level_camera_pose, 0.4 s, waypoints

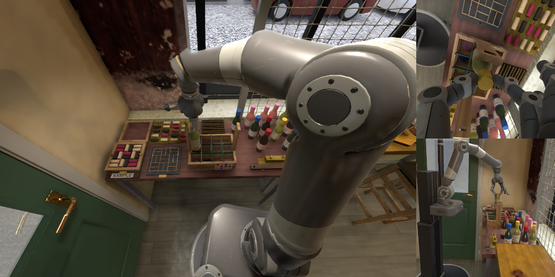R -69 514 468, -3 99 10, -29 -10 95, 20, tips 0 -24 175, 30 95 176, 0 20 177, -30 102 174. Base. Camera 1663, 0 80 60, 100 0 0
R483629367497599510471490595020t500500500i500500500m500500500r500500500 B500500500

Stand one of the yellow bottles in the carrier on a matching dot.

R483637367497599510471490595005t500534482m500450469r500507496
